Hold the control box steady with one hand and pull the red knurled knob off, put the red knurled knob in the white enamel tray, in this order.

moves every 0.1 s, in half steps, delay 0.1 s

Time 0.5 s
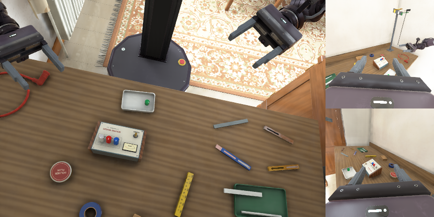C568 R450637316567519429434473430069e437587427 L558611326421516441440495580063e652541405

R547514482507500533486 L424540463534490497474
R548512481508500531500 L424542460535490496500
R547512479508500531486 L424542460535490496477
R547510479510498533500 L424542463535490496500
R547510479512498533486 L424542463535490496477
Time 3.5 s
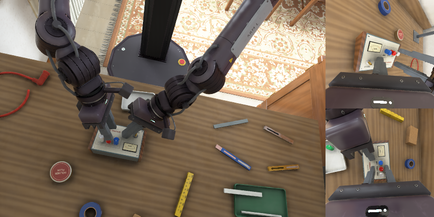C568 R488659290528587459485462409028e454585398 L496669291439572467421441517000e580581371

hold
R503492486499500499500 L473476496497504506510
R507486485 L476474496497504506505
L477476494497502503500
R503498506
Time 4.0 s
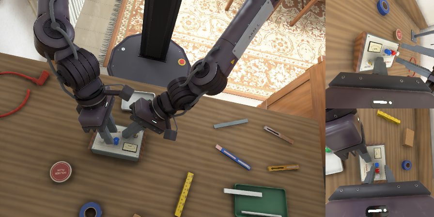C568 R489658287529586458485461409028e455584397 L496669291436570468423438518000e581581371

R497504506 L477480494
R497510503501500501500 L477478494
L479478496
R501502501 L480478497
L480478497494500500500
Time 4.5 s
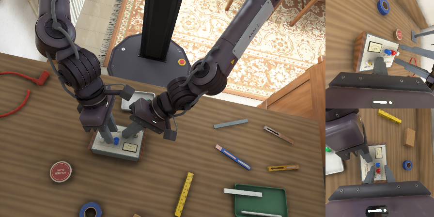C568 R488658288528587459485461409028e455584397 L496669291437570468423439518000e581581371

L482476498
R500500503
R500500503
L483474500
hold
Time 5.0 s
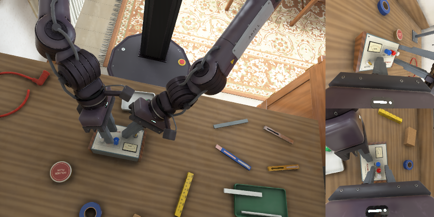C568 R488659288528587459485462409028e455585397 L496669291438571467422440518000e581582371

L484474501
R504490501 L483474503
R501488501497500500500 L483478503
R499488501 L480482503
R500490500 L479484504
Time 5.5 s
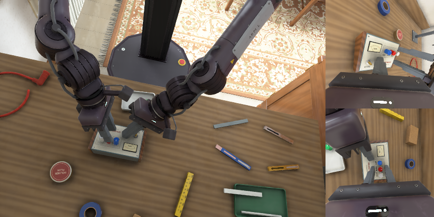C568 R487660289527588460484463408028e454585398 L496669291438571467422440518000e582582372

R500492497 L479486504
L477490505
R503500497500502500500 L477492505
hold
R500506500
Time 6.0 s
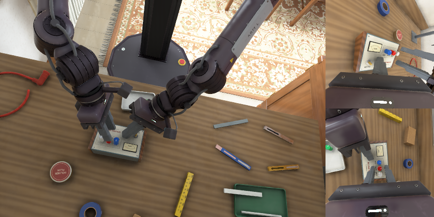C568 R487659290528587458484461409028e454585398 L496669291437570466422440518000e580581371

hold
hold
R501510493
R502516487499500501500 L476492507
R503516489497498500500
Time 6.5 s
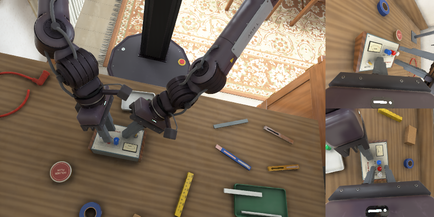C568 R487660288528587458484462409028e455584397 L496669291437570466423439518000e580581371

R502514490
R503512489 L477490508
R503510492
L479490507500502500500
R504494499497500500500
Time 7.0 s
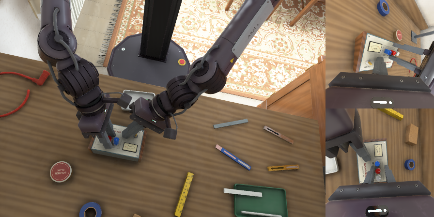C568 R487665286528587459484462409028e457583393 L496669291437570466423439518000e581582371

R504492499497500500472
hold
R506486492
hold
L479492507
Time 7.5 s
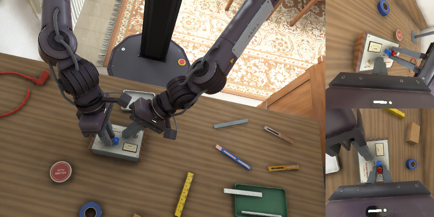C568 R487666287528587459484462409014e457583393 L496669291437570466423439518000e581581371

hold
hold
hold
R504482496
R503480500
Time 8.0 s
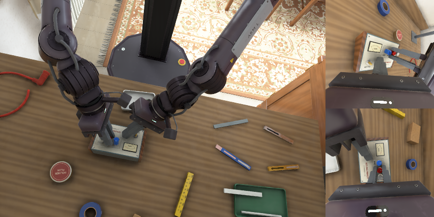C568 R487665287528587459485462409014e457583394 L496669291437570466423439518000e581581371

R501478501
R501480504500502500500
R500484506
R500492514
R498492518503500500500 L482492507
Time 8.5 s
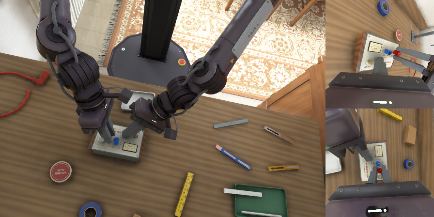C568 R487661288528587458484461409014e456584396 L496669291437570466423439518000e581581371

R498488516
R500492508
L482494507
hold
hold
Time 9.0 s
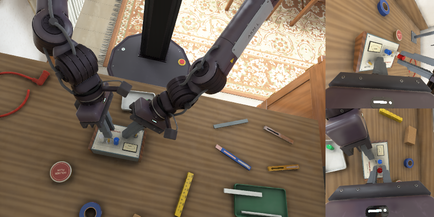C568 R487658290528587459484462409014e454585399 L496669291437570466423439518000e581581371

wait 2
R511500517504502499500 L491480508500502497500
R521498538510502496500e509492480 L508466511500500494500
R533498563517504492500 L528438517
R542498585520504489500 L548418529497500500510
R549506595521504487500e545506500 L563424542
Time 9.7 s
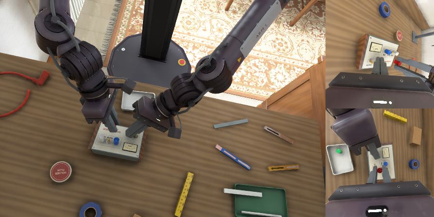C568 R492659299531589468480473406014e456589407 L503663292440572466421441516000e596583376

R547512591521506487500e565508501 L573438543499502501530
R542532580523506486500e558502488 L583456542
R536554571524504487500 L590468535501500501529
R525554545518502490500 L576476526
R510546524511502494500 L556482520500500500500
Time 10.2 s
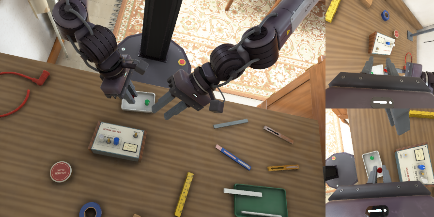C568 R502665320540590483474494404014e467592415 L521648303439571466421441517044e616579385

R500528511506502497500 L530490516
hold
hold
hold
R496512504
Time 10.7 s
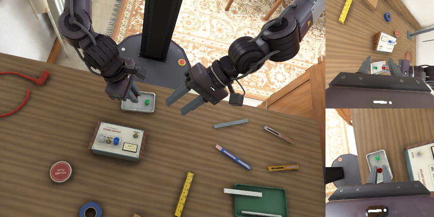C568 R504672322542590488473500404014e468592413 L529645305439571466421441517050e623576388

R494522503
R493524504
R494522506
R497518506
R497512506500500500514
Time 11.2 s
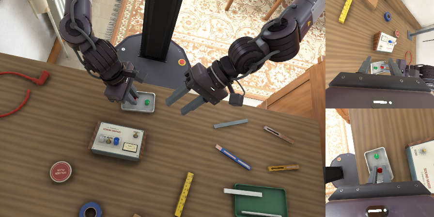C568 R503676322542590488473500404014e467592412 L529646305439571467421441517050e623576388

R497508506
hold
hold
hold
hold
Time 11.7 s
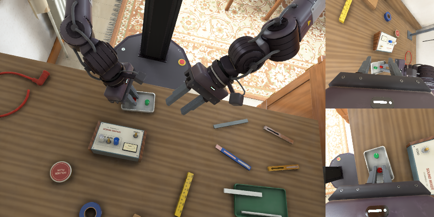C568 R503678323542590489473500404022e467591411 L529646306439571466421441517050e622576388

hold
hold
R500486506
R500470503499500499500
R504454501494500489500
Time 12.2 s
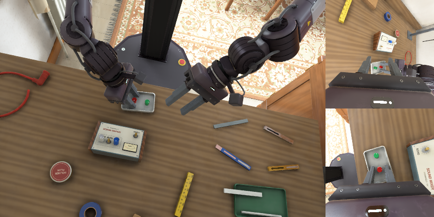C568 R503677322542590489473500404028e467592412 L529646305438571467422441517050e623576388

R508442503493500479511
R513434502493500473500e500488458
R516434502493500470522
R514446500495500474500
R513462502496500482500
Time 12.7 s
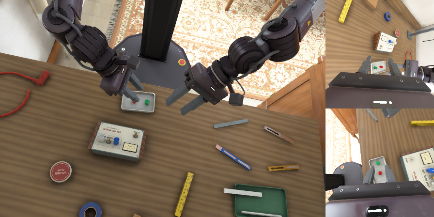C568 R505661322558580483473499404037e469592414 L529646305439571467421441517050e623576388

R506480503
hold
hold
R500500506499500499500
hold
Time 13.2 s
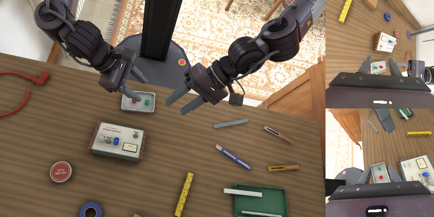C568 R507656321564575482473500404050e471592414 L529646305438571467422441517050e623576388

hold
hold
hold
hold
R500502506
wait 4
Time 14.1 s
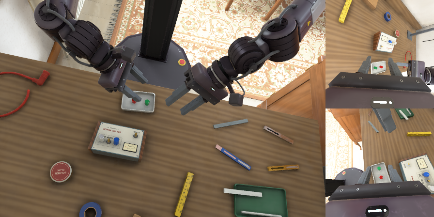C568 R507656321564574482473500404050e471592414 L529646305439571467421441517050e623576388

hold
hold
hold
hold
hold
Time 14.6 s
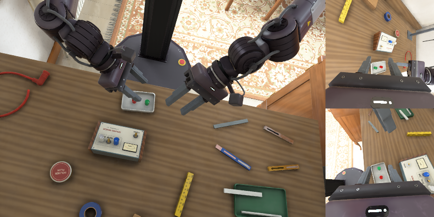C568 R507656321564574482473500404050e471592414 L529646305439571467421441517050e623576388

hold
hold
hold
hold
hold
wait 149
done
